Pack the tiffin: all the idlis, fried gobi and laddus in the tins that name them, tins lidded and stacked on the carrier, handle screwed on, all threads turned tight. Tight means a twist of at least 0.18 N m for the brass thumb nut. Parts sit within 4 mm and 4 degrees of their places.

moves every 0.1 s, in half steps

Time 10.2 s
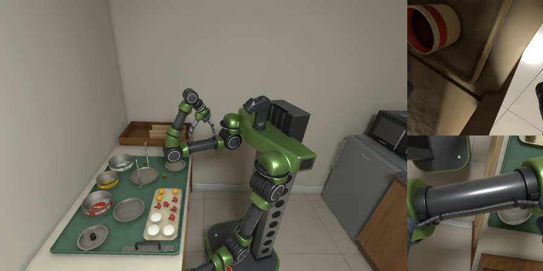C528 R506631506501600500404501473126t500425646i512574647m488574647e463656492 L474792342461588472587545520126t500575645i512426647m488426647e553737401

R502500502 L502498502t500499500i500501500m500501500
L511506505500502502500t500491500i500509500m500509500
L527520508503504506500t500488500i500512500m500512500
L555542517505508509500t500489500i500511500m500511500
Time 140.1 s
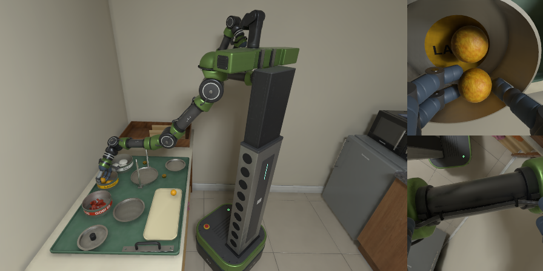C528 R562542595501600500434501575126t500425646i512574647m488574647e532567627 L357703480471594484484479404030t500525646i512478647m488478647e460634496

L504476499t500503500i500496500m500496500
L506454497
L515432492t500501500i500497500m500497500
L530418480502498498500
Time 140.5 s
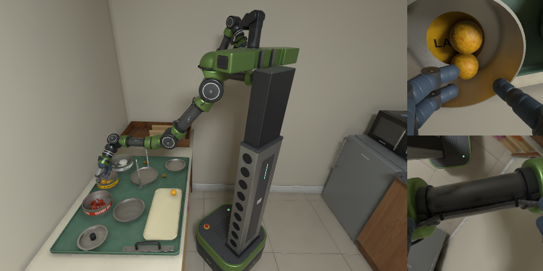C528 R562542595501600500434501575126t500425646i512574647m488574647e532567627 L357696480471594484484479404036t500528646i512474647m488474647e461636496

L557426460503496494500
L585442438505494489500
L607462423506492485500
L618472416506490483500
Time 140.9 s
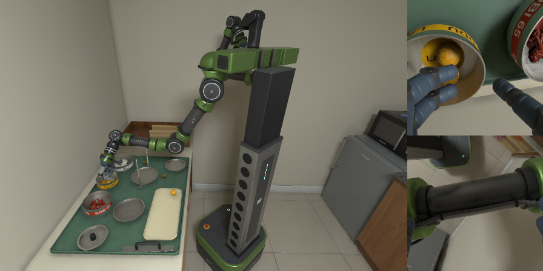C528 R563542595501600500434501575126t500425646i512574647m488574647e531567627 L369688471477596486486482403037t500528646i512474647m488474647e470641492

L622476413506490483500
L624480413506490483500
L623480411506490483500
L626480413508490483500
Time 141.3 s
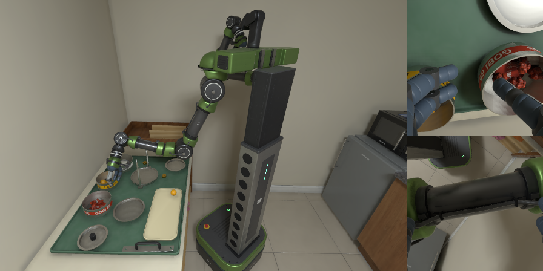C528 R563542595501600500434501575126t500425646i512574647m488574647e531567627 L387685458486598488490486401037t500528646i512474647m488474647e481647488

L628482418508490483500
L634484430508490483500
L640490449506490481500
L646496473506490481500
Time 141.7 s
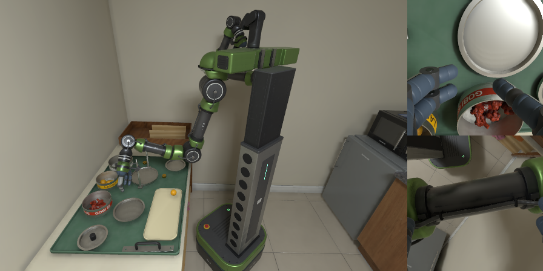C528 R563542595501600500434501575126t500425646i512574647m488574647e531567627 L407683447495599491494491401037t500528646i512474647m488474647e492651485

L647502499506490481500
L646508519508490481500
L646512535508490483500
L645514543508490483500
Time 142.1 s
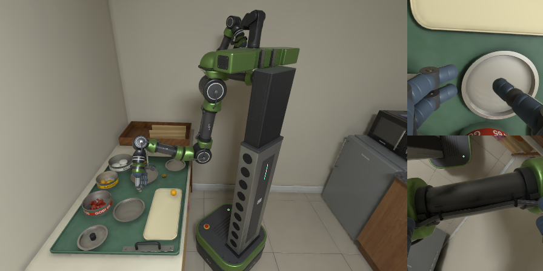C528 R563542595501600500434501575126t500425646i512574647m488574647e531567627 L429684450504600495498495400037t500528646i512474647m488474647e506653487

L644514547506492483500
L644514549506492483500
L644516549506492481500
L642518550508490483500
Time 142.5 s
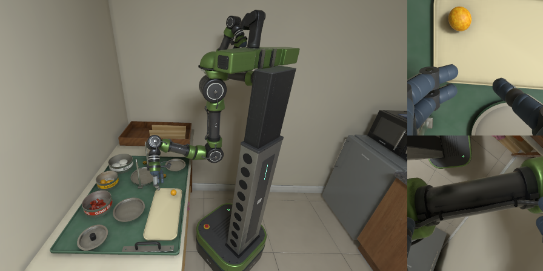C528 R563542595501600500434501575126t500425646i512574647m488574647e531567627 L451687457513599498502498400037t500528646i512474647m488474647e523654491

L633526547506492483500
L616536541506492487500
L582546527
L550548515503496494500
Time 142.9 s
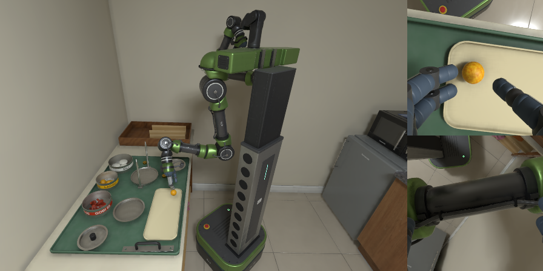C528 R563542595501600500434501575126t500425646i512574647m488574647e531567627 L468692463519598501506500400037t500528646i512474647m488474647e539651493

L523536507
hold
hold
hold
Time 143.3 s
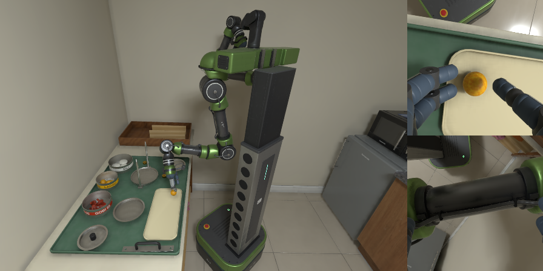C528 R563542595501600499434501575126t500425646i512574647m488574647e532567627 L469696464521598502506500400037t500528646i512474647m488474647e541651493

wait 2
L502500498
L502502498500500502500t500503500i500497500m500497500
L497504496499496508500t500506500i500494500m500494500
L494510497496488517500t500505500
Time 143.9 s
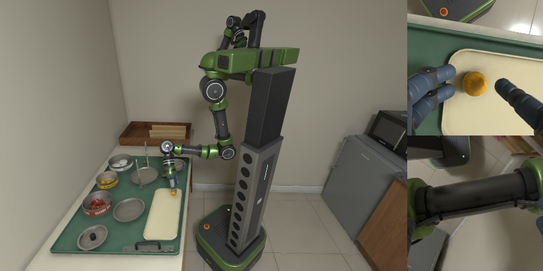C528 R563542595501600500434501575126t500425646i512574647m488574647e532567627 L469696464519598502507500400044t500531646i512470647m488470647e542650494

L489516495496480529500
L487524496495474535500
L489534495496478531500
L494544497497484523500
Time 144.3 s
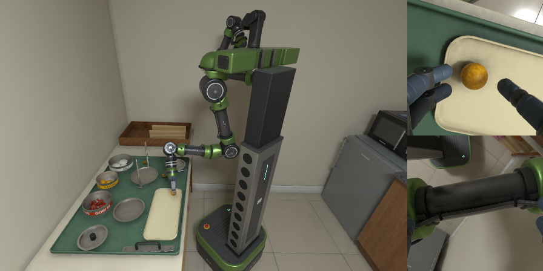C528 R563542595501600499434501575126t500425646i512574647m488574647e531567627 L467700463503600501519500402048t500533646i512468647m488468647e546649495

L497544496
L500540498
L500528498
hold
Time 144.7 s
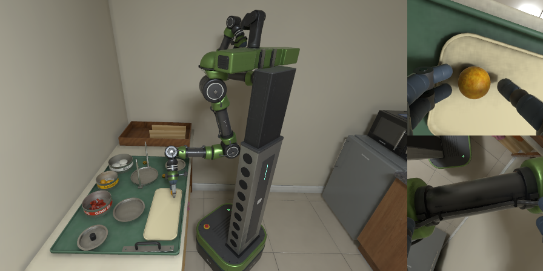C528 R563542595501600499434501575126t500425646i512574647m488574647e532567627 L466706463500600500521500402048t500533646i512468647m488468647e548649495

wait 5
L502500498
hold
hold
L502500498t500495500i500506500m500506500
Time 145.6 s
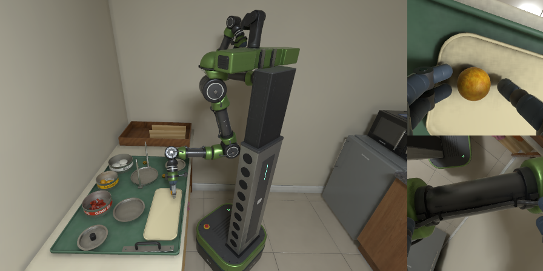C528 R563542595501600499434501575126t500425646i512574647m488574647e531567627 L466707463500600500521500402048t500533646i512468647m488468647e548649495

hold
Lt500495500
Lt500494500i500506500m500506500
Lt500495500i500506500m500506500
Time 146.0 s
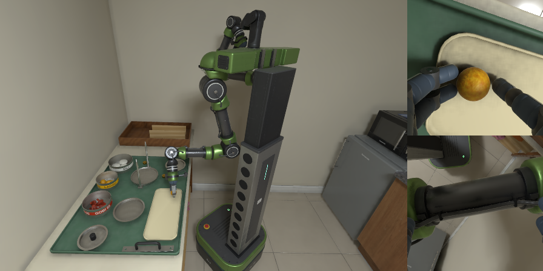C528 R563542595501600499434501575126t500425646i512574647m488574647e532567627 L466707463500600500521500402034t500526646i512475647m488475647e548649495

Lt500494500i500506500m500506500
Lt500494500i500506500m500506500
Lt500498499i500502499m500502499
Lt500496498i500504498m500503498
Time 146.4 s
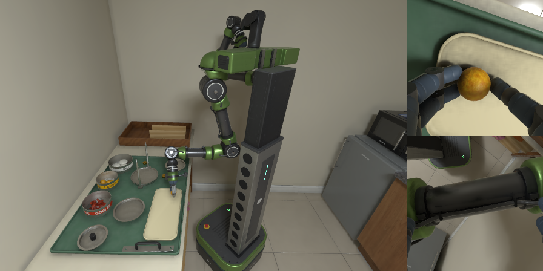C528 R563542595501600499434501575126t500425646i512574647m488574647e531567627 L466707463500600500521500402029t500524646i512478647m488478647e548649495

hold
L502490498i500503499m500503499
L500472498
L496452497
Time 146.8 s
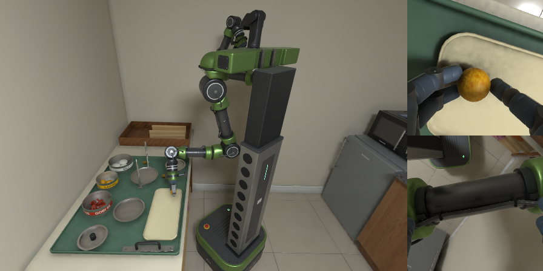C528 R563542595501600499434501575126t500425646i512574647m488574647e531567627 L466705463500600500521500402028t500523645i512478647m488478646e548649495

L487440496500502500500
L464440489502510498500
L435450478504522497500
L401462469506534497500
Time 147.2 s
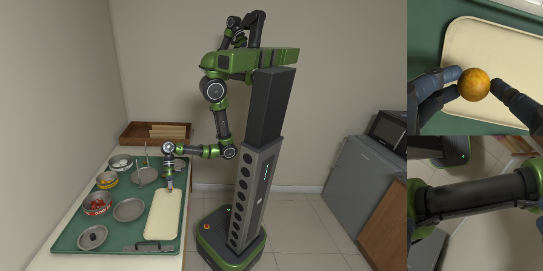C528 R563542595501600499434501575126t500425646i512574647m488574647e531567627 L460696461500600501515501401028t500523645i512478647m488478647e543650495

L376474462506544497500
L361482458506550497500
L355486455506552497500
L353486453508552497500
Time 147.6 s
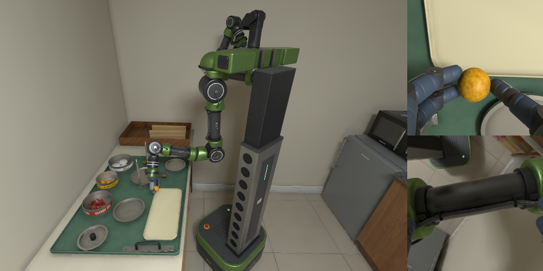C528 R563542595501600499434501575126t500425646i512574647m488574647e532567627 L440694455503600504490504401028t500523645i512478647m488478647e525654492

L353486453508552497500
L351486459508552497500
L349486472506554497500
L350484492506556497500
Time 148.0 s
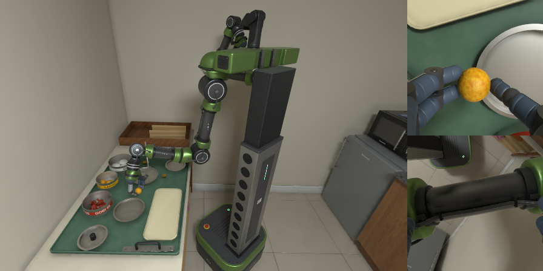C528 R563542595501600500434501575126t500425646i512574647m488574647e532567627 L417692450508599507464509407028t500523645i512478647m488478647e503653486

L351484518508556499500
L359484545508556499500
L368484570508556499500
L376486587508554497500
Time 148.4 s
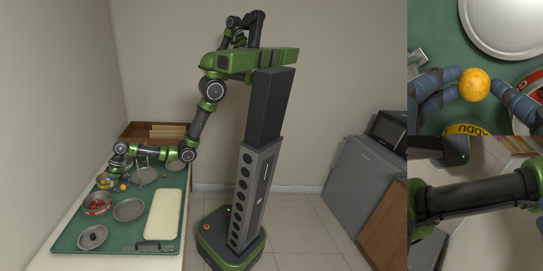C528 R562542595501600500434501575126t500425646i512574647m488574647e532567627 L398691454511599508442513420028t500523645i512478647m488478647e485648482

L382486598508552497500
L385486604508552497500
L385486604508552499500
L388486602508550499500
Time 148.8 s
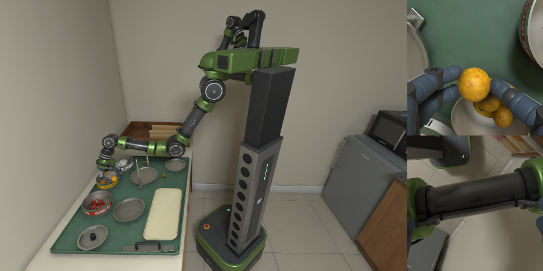C528 R563542595501600500434501575126t500425646i512574647m488574647e532567627 L380689469516598508422517440028t500523645i512478647m488478647e470642485

L392486599508548499500
L407486587508542499500
L427488570506534499500
L452490547504524499500
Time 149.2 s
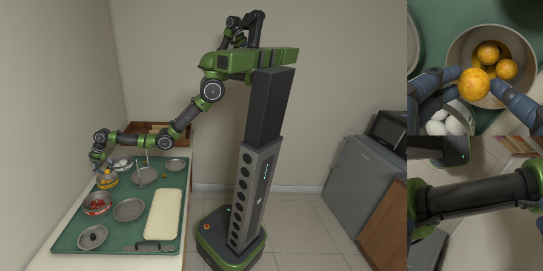C528 R562542595501600500434501575126t500425646i512574647m488574647e532567627 L364688483519598507411521460028t500523645i512478647m488478647e456632488

hold
L489494511
hold
hold
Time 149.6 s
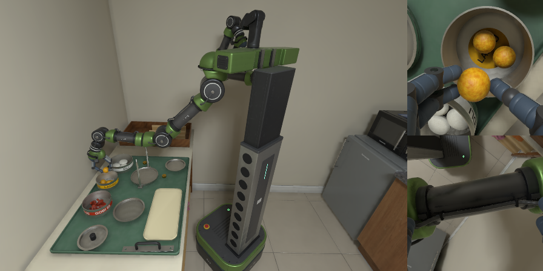C528 R563542595501600500434501575126t500425646i512574647m488574647e532567627 L361687487520598507409521465028t500523645i512478647m488478647e453629489

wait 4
L504496501
hold
hold
L504496499
hold
hold
L504518503
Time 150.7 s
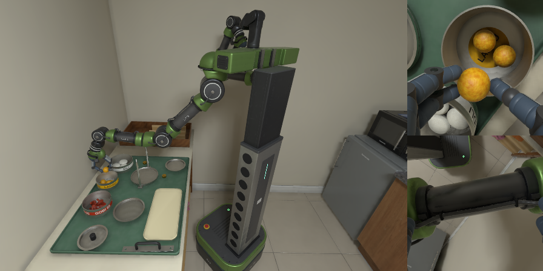C528 R562542595501600500434501575126t500425646i512574647m488574647e532567627 L361687487520598507409521465028t500523645i512478647m488478647e453629489

L503540508
L503558510
L503564508
L503558504
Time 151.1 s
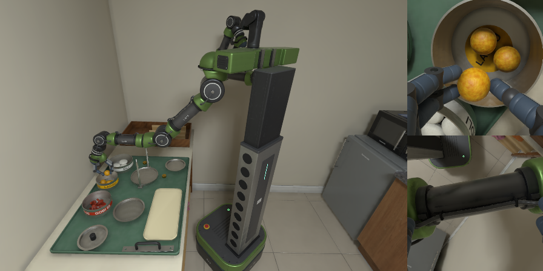C528 R563542595501600500434501575126t500425646i512574647m488574647e532567627 L361695488520598507409521465028t500523645i512478647m488478647e453629490

L504548501
L504530499
L504516499
hold
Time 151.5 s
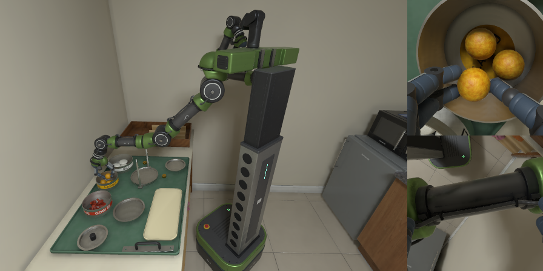C528 R562542595501600500434501575126t500425646i512574647m488574647e532567627 L361701488520598507409521465028t500523645i512478647m488478647e452628490

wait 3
Lt500499500i500502500m500501500
Lt500501500i500501500m500501500
Lt500502500i500498500m500498500
L504492499t500503500i500497500m500497500
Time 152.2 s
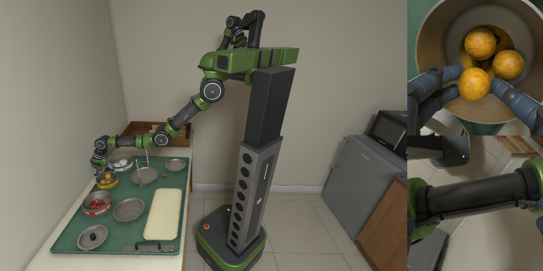C528 R562542595501600500434501575126t500425646i512574647m488574647e532567627 L361701488520598507409521465030t500525645i512478647m488478647e452628490

L504474499
L504454499
L504434499i500498500m500499500
L504428499m500499500
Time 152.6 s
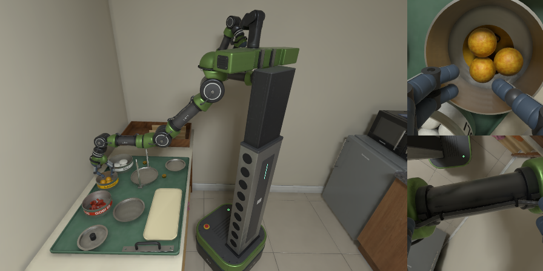C528 R562542595501600500434501575126t500425646i512574647m488574647e532567627 L361696488520598507409521465035t500527645i512475647m488475647e453629490

L504442499
hold
hold
L502492500
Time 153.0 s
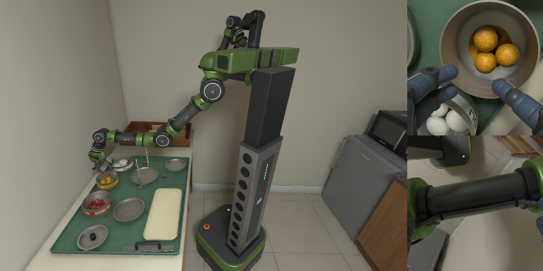C528 R563542595501600500434501575126t500425646i512574647m488574647e532567627 L361689488519598507409521465036t500527645i512474647m488474647e453629490

hold
hold
L504486499t500496500i500505500m500505500
L504474499t500495500i500506500
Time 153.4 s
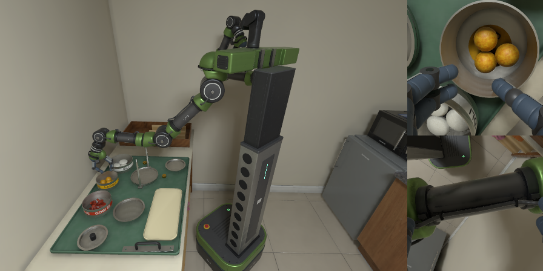C528 R562542595501600500434501575126t500425646i512574647m488574647e532567627 L361689488520598507409521465035t500526645i512474647m488475647e453629490

L504466499m500505500
L502466500t500495500i500505500m500505500
Lt500498499i500503499m500503499
L502484500t500497499i500503499m500503499
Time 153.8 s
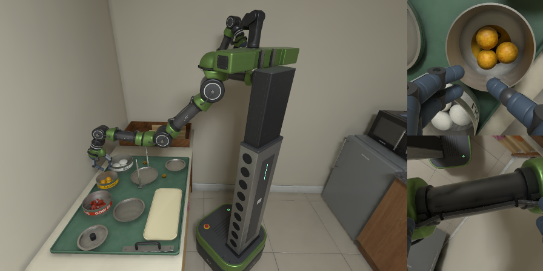C528 R563542595501600500434501575126t500425646i512574647m488574647e532567627 L361685488520598507409521465023t500520645i512481647m488481647e453629490

Lt500499500
Lt500498500i500502500m500502500
Lt500498500i500502500
hold
Lt500501501i500499501m500499501
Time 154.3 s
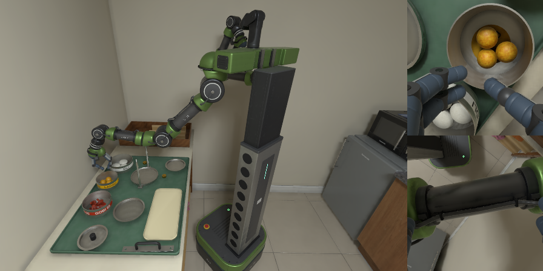C528 R562542595501600500434501575126t500425646i512574647m488574647e532567627 L361684488520598507409521465018t500518645i512483646m488483646e453629490

B496504501
Li500499500 B489510502
B481518502
B474526503
